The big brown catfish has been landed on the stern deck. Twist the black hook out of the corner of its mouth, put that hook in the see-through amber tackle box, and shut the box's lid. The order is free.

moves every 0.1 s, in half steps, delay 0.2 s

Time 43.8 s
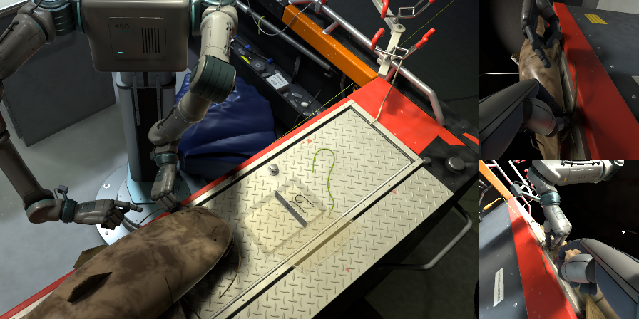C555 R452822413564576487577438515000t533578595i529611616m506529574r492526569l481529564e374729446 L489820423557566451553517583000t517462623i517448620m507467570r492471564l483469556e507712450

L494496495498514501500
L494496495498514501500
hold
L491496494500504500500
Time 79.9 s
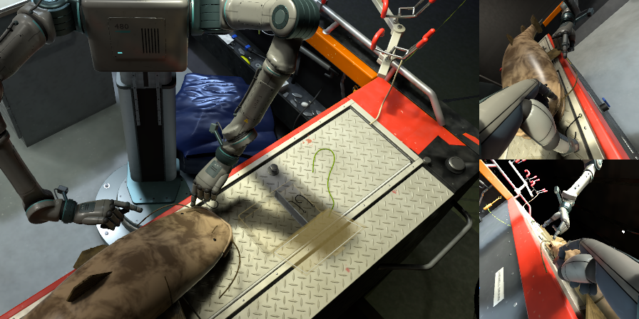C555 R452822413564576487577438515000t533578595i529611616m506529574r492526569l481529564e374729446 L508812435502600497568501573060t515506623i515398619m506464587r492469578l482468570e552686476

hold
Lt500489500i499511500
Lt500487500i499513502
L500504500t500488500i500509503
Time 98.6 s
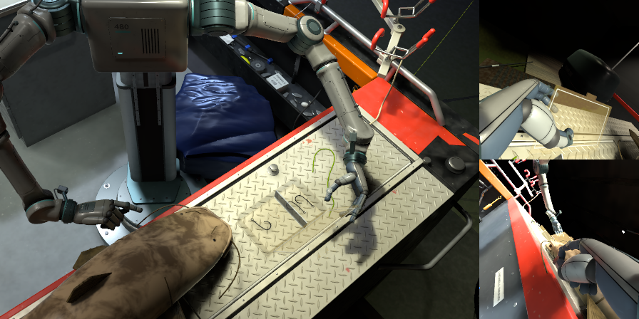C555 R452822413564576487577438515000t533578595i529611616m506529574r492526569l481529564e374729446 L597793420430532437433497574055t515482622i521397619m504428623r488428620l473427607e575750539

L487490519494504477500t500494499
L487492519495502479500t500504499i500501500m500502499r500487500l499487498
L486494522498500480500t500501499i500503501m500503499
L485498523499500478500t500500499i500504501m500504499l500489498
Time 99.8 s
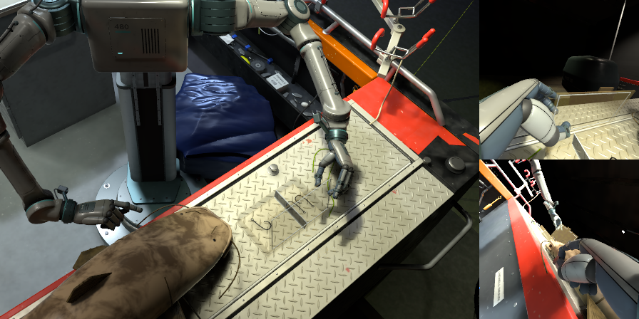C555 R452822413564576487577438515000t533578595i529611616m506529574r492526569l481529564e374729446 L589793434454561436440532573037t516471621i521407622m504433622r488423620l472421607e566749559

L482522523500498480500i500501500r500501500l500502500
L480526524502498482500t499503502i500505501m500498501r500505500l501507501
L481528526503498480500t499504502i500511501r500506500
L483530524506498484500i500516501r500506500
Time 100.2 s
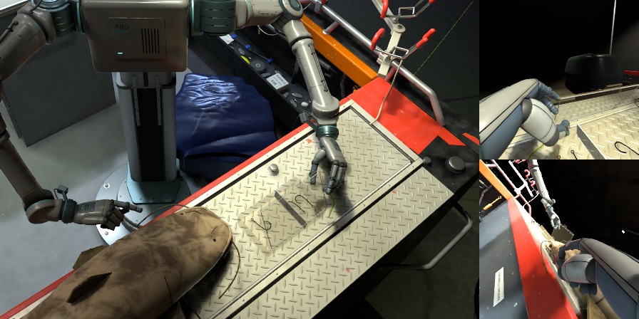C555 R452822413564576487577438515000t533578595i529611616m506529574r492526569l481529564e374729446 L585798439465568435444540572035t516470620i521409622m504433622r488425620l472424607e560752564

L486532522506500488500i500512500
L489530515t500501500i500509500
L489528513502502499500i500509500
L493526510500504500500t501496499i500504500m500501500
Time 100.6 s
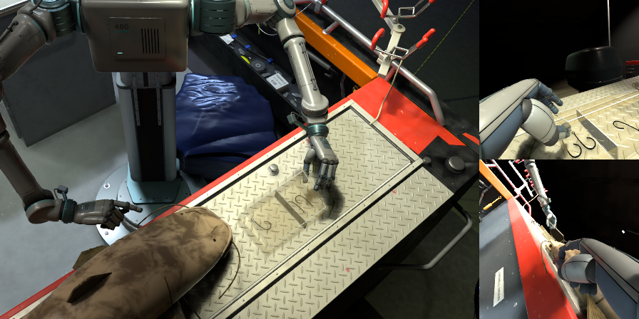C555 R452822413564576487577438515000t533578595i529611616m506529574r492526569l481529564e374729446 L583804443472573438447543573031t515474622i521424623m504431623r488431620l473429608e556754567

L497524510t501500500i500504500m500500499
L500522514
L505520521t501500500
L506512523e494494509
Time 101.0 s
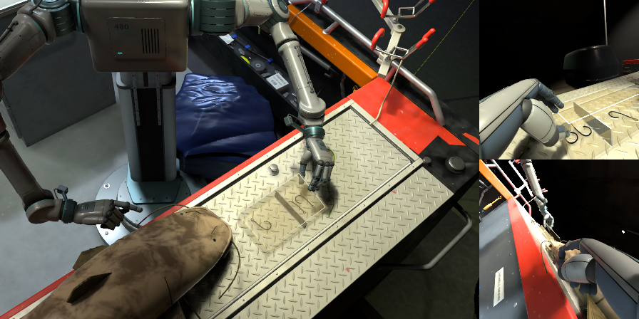C555 R451822413564576487577438515000t533578595i529611616m506529574r492526569l481529564e374729446 L581809446471573438449544574031t514474622i521430623m505428623r488431620l473429608e552759568

L506506525t500501500m499506499
L505496528
L505486528t499502501m499507500e504466519
L503486518m499507499e509468513
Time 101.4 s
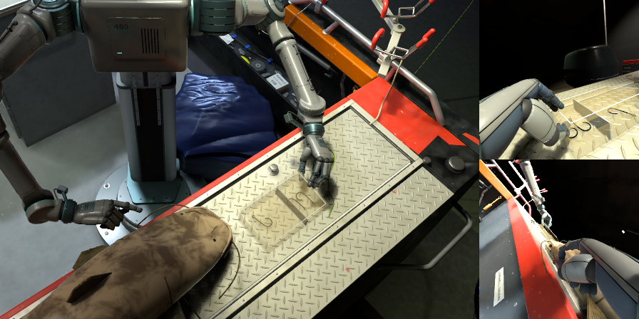C555 R452822413564576487577438515000t533578595i529611616m506529574r492526569l481529564e374729446 L582810451472573437449544574030t515474622i521430623m504427623r488431620l473429608e549758571

L501494504e507486503
Lm500500499e503496500
Lm500498500
L501500502
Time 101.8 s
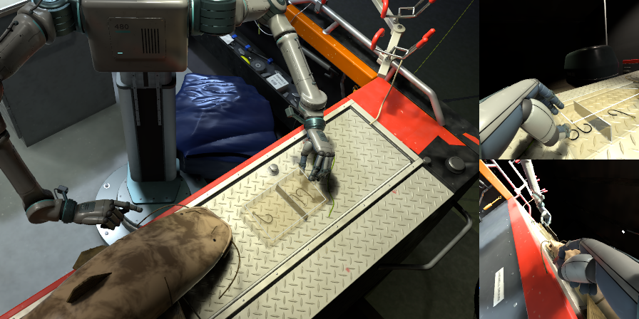C555 R452822413564576487577438515000t533578595i529611616m506529574r492526569l481529564e374729446 L583808453471573438449543574028t514475623i521430623m503434622r488431620l473429608e550754573

L506502505t501499499
L510504510
L513504511
L514500512e507488500
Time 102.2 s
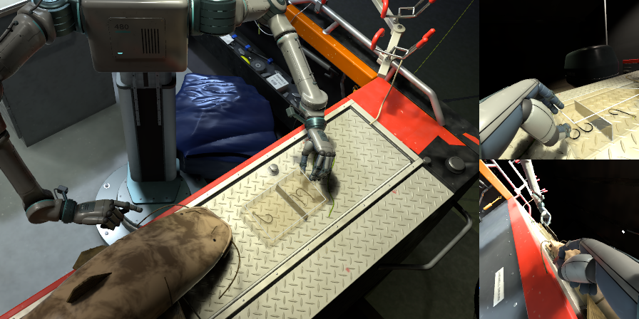C555 R452822413564576487577438515000t533578595i529611616m506529574r492526569l481529564e374729446 L584808454471573438449543574028t515474622i521430623m504432622r488431620l473429608e550754573

L511486509502504499500
L505472504504508495500
L486466490503514490500e526458499
L463470475506520488500e532460490
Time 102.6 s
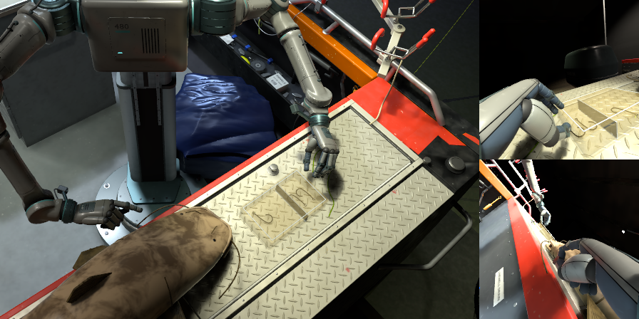C555 R452822413564576487577438515000t533578595i529611616m506529574r492526569l481529564e374729446 L586805456471575440453543577028t515474622i521430623m504432622r488431620l473429608e552749573

L445486461507524485500e535470480
L432502453506526484500
L428508451507526485500
L429510452507524485500
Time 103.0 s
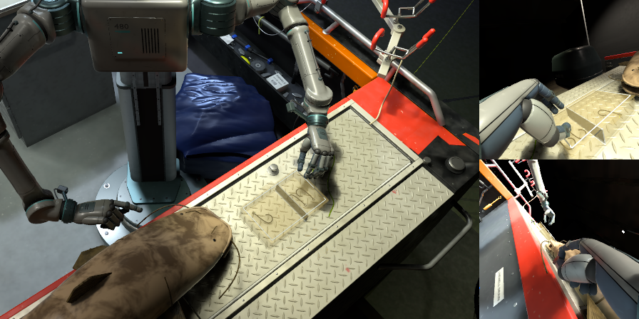C555 R452822413564576487577438515000t533578595i529611616m506529574r492526569l481529564e374729446 L573803447469581450473543586028t515474622i521430623m504432622r488431620l473429608e560742569

L437514459507522485500
L448516466505518489500
L470522479503510493500
L491526494
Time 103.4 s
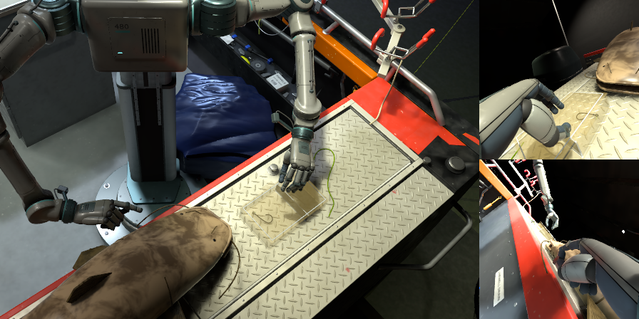C555 R452822413564576487577438515000t533578595i529611616m506529574r492526569l481529564e374729446 L561806440469585458489541590028t515474622i521430623m504432622r488431620l473429608e569739559

L498522501
L501518502t499502501
L500520500t498505502
L502520499t497508503
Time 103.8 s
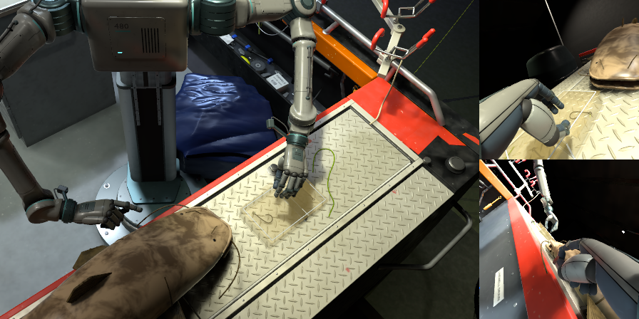C555 R451822413564576487577438515000t533578595i529611616m506529574r492526569l481529564e374729446 L560809439470586458491541591022t517468620i521430623m504432622r488431620l473429608e569741557

L502518499t496511504
Lt495515505
Lt494518505
Lt494521505
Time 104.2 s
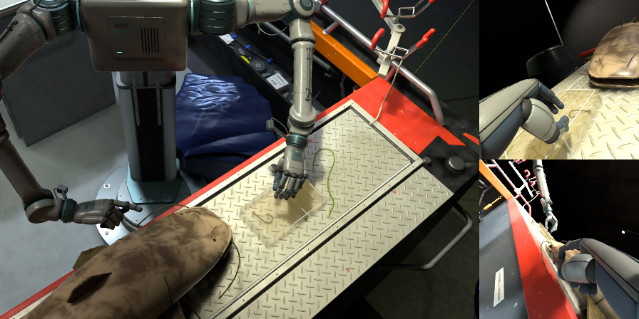C555 R451822413564576487577438515000t533578595i529611616m506529574r492526569l481529564e374729446 L559810439470586458491541591017t518463619i521430623m504432622r488431620l473429608e569742557

R500498500 L500512500t493529505i500495500m500494501r500495500l500495499
R492488506e494480502 L501498502t493544502i500485500m500483501r500487500l500486497
R482476513e491464501 L501480502t493549500r500487500
R473464521 L500460507t494549497r500489500l499490498
R470460527 L496444515t495538494
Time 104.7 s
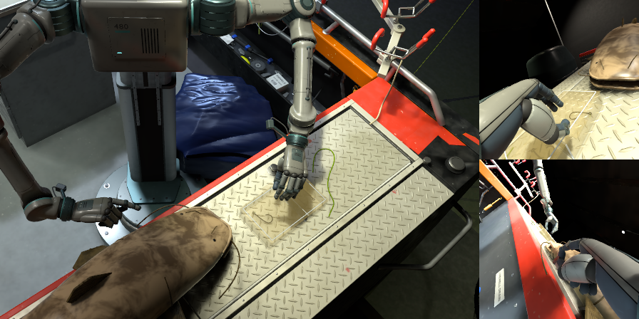C555 R449819414564576487577438515000t533578595i529611616m506529574r492526569l481529564e373725446 L559807439470586458491541591048t515481622i521419623m503418624r488420620l473418606e570740557

R471464525 L487434524t499509497
R476470517 L480434531t503483503
R487484509 L482448530t504476504
L486466522t504481503
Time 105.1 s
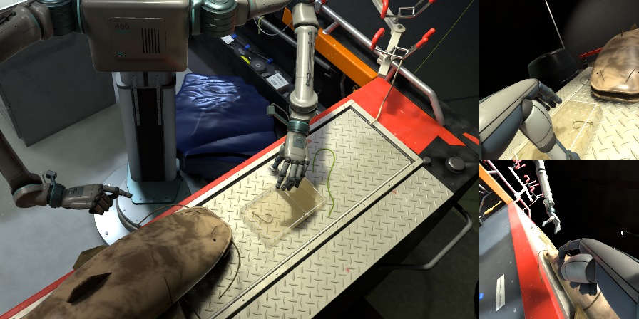C555 R443811420564576487577438515000t533578595i529611616m506529574r492526569l481529564e366717450 L556793445470586458491541591075t512505621i521416623m503415623r488415620l472414605e568728563

L494484509t502490500
hold
hold
hold
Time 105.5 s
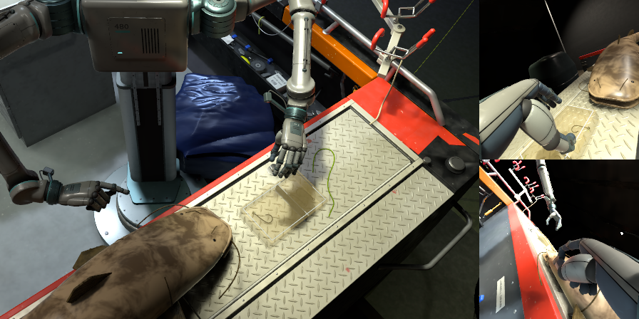C555 R443811420564576487577438515000t533578595i529611616m506529574r492526569l481529564e366716450 L555789447470586458491541591060t515490622i521416623m503415623r488415620l472414605e565724567

hold
hold
hold
hold
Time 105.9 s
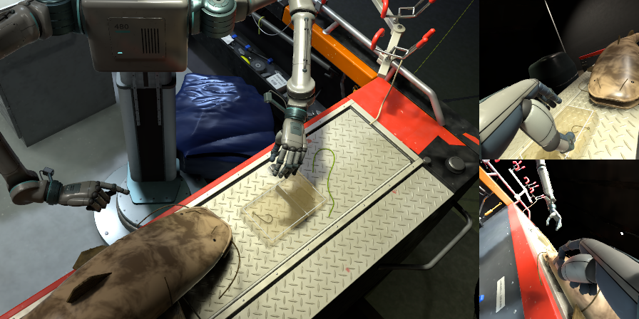C555 R443811420564576487577438515000t533578595i529611616m506529574r492526569l481529564e366716450 L555789447470586458491541591060t515490622i521416623m503415623r488415620l472414605e565724567

hold
hold
hold
hold
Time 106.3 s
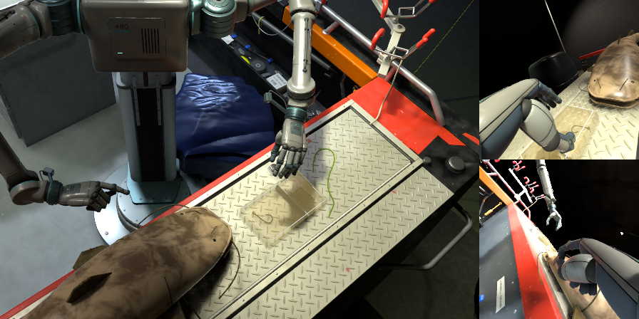C555 R443811420564576487577438515000t533578595i529611616m506529574r492526569l481529564e366716450 L555790447470586458491541591060t515490622i521416623m503415623r488415620l472414605e565724567

done
